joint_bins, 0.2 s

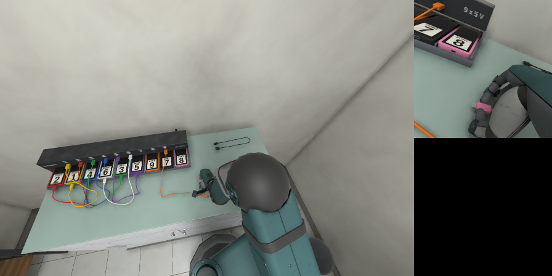R joints -83 47 127 -35 31, 86 492 -4, -29 18 -94, 51 86 1, 4, tips 18 32 106, 19 59 108, 7 44 64. Torso joints 863. Base. Head 60 55. Camera -24 235 784, 29 50 -82, 87 -50 0

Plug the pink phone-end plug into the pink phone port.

129 136 134 100 166 14 128 128 128 128 128 128 128 128 128 128 128 128 128 128 128
